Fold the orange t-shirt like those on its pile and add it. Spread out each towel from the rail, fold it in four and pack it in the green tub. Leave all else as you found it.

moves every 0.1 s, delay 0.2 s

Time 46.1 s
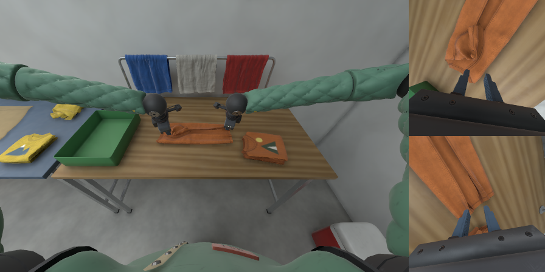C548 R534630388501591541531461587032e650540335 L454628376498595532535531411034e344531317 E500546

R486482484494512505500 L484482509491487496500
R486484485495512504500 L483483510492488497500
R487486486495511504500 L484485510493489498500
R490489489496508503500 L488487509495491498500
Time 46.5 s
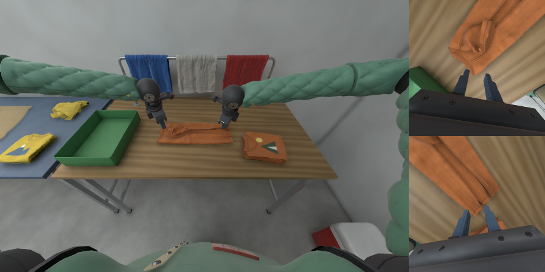C548 R529623381501595532549472582032e648538337 L447620379498598519554517417034e341529312 E500546

R492491492498506502500e492498506 L492490507496494498500
R496495495499504502500e494498504 L495494504497496499500
R499498497499501501500e498500502
Re498503502
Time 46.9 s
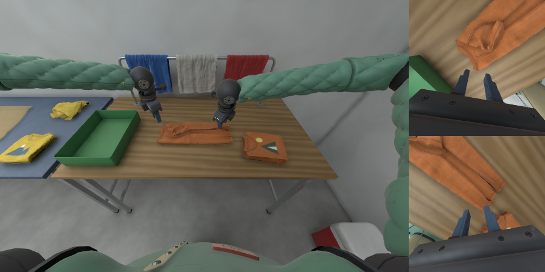C548 R524618376500596527561479576032e645537339 L441615383500600510565507424034e339528310 E500546

hold
hold
hold
R501498499
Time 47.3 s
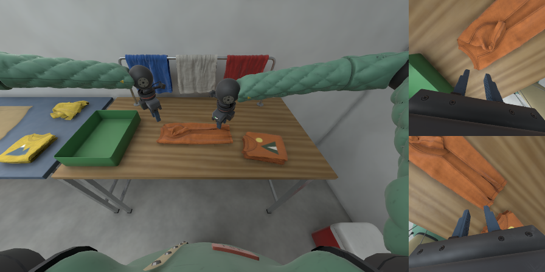C548 R523618376500597526562480576032e644536339 L441615384500600508566506425034e339528310 E500546

R502498499 L502499499
R502499499
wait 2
R502499499500501500500
R506499500498503500500
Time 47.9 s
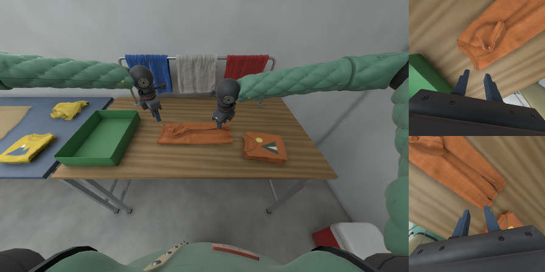C548 R524618376500597526562480576032e645536339 L441615384500600509566506425034e340528310 E500546

R511498501495506500500
R516499502492509501500 L501498499
R520500503490512501500
R521500504489513501500
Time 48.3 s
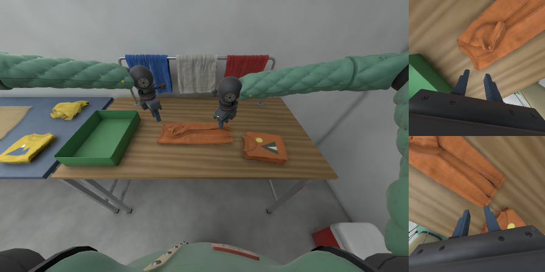C548 R527618377502598521567484572032e646537338 L441615384500600509566506425034e340528310 E500546

R521500504489512500500
R521501503489512500500
R520502502490513500500
R521502502490513500500e506505496
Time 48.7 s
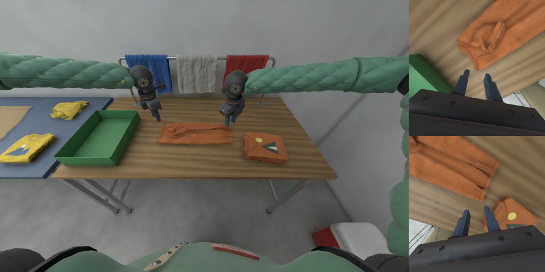C548 R535618379503600504580495560032e650539335 L441615384500600509566506425034e339528310 E500546

R521502502489513501500e504505497
R521502502489513501500
R521503502490512500500
R521503502490512500500
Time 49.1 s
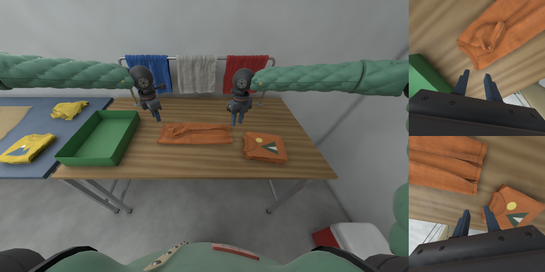C548 R544620380502599487590504543032e654541332 L441615384500600509566506425034e339529310 E500546

R520503501489512500500
R521504500489512500500
R521504500488511500500
R521505500487509499500
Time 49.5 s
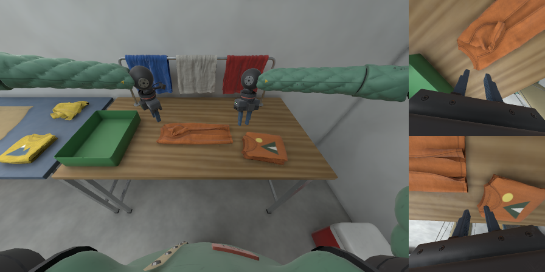C548 R553622381498596471596510525032e658544329 L441616384500600509566506425034e339529310 E500546

R520506500486508497500
R519508500486507497500
R519509500485506497500e491508509
R520511499485507497500 Le504501505
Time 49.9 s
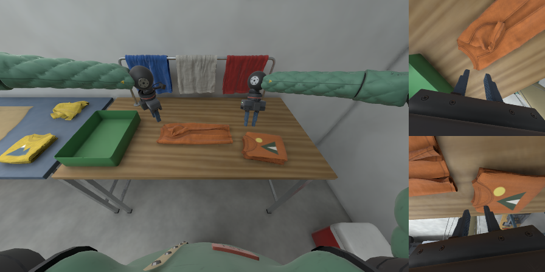C548 R562625382495588453599510508032e659548328 L441615384500600509566506425034e339529310 E500546

R520511499485507497500
R520511499486506497500
R520514499486506497500
R518511500487506498500
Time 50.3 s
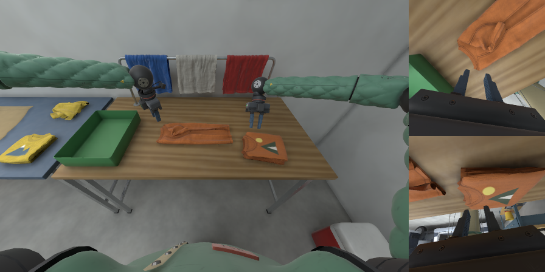C548 R571630382493575434600506496032e658550329 L441615384500600509566506425034e339528310 E500546

R515511499488505498500
R511508499491504498500
R507505498495503499500
R504502498498501499500
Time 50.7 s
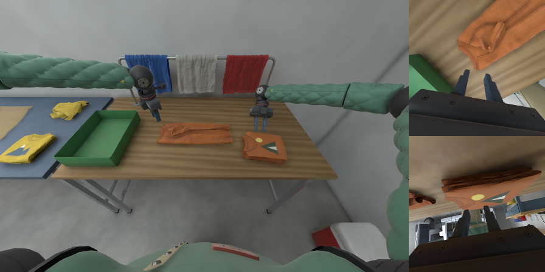C548 R578636383489562422599501487032e657556330 L441615384500600509566506425034e339528310 E500546

hold
R500498500500500500500
hold
R499498499501500500503 L500499500
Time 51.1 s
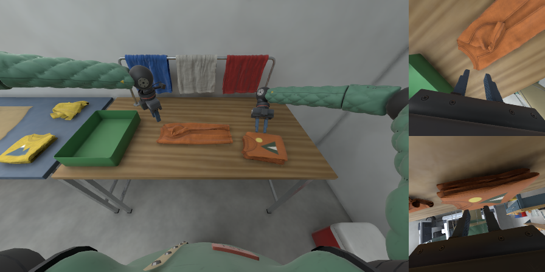C548 R580637382488559420599499485032e656557331 L441615384500600509566506425034e339528310 E500546

R493495498504500499500 L500500502500498500500
R485492499508499499500 L500501506499495500500
R477489499512498499500 L499502509498492500500
R471487498514498499500 L499503512497491500500
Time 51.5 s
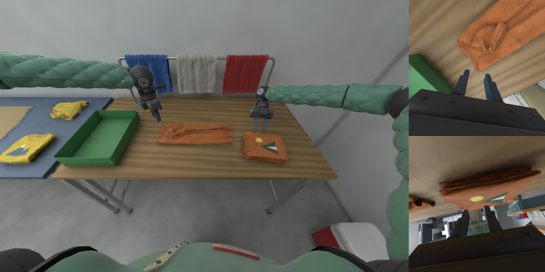C548 R578636382489562423599500485035e657556330 L441616385500600508568506427034e339528310 E500546

R469486498516499499500 L499503513496490500500
R468487499516499499500 L499503513497489500500
R467489498516498498500 L499504511497490500500
R465489498516498498500e487487511 L500504511497490500500
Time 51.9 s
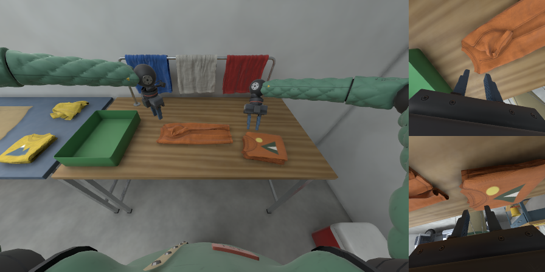C548 R565631382492578438599501488035e657551330 L440617391499600503578502437034e343529314 E500546

R464490498517498499500 L500504511497490500500
R463492499517498499500 L500504510497489500500
R462495498516499499500 L500504509497489500500
R462496498515499499500 L500504509498490500500e511503512
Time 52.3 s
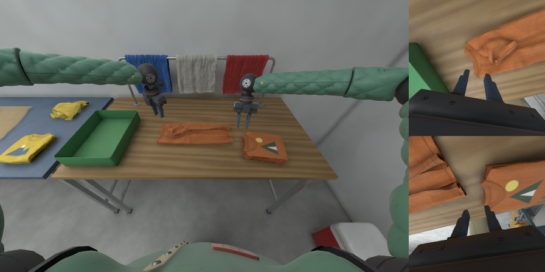C548 R550627381495591459600501492035e654545333 L440620396499600498587500450034e346530318 E500546

R460498498513498499500 L500504508498491500500e512501512
R457499498511498499500 L500503507498492500500e511505512
R455500498509499500500 L500504508499493501500e511506512
R453500498509499500500 L501504507499493501500
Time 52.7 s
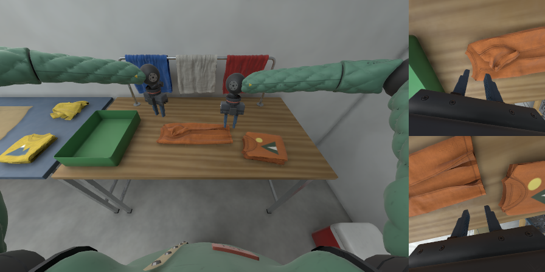C548 R532627381498598479600501495035e646541338 L440622400500600494593498464034e349530321 E500546

R450500497509498500500e459496525 L502504507499493501500
R449500497509498500500 L501504507499492501500
R448500498510499499500 L501505506499492501500
R449501498510499499500 L501505506499493501500
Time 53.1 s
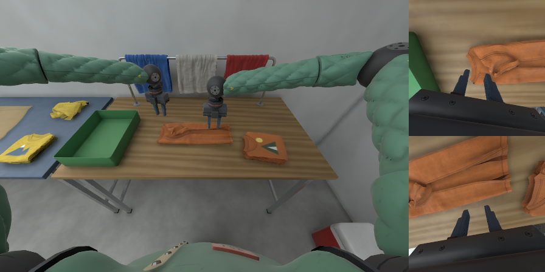C548 R511627380498600492600501497035e631538347 L440625403500600492597498474034e352531324 E500546

R448501497509498500500e450499521 L502504505499493501500
R450502497509498500500 L502504505499492500500
R453501498510499500500 L502505505499492500500
R454502498510499500500 L502506504498493501500
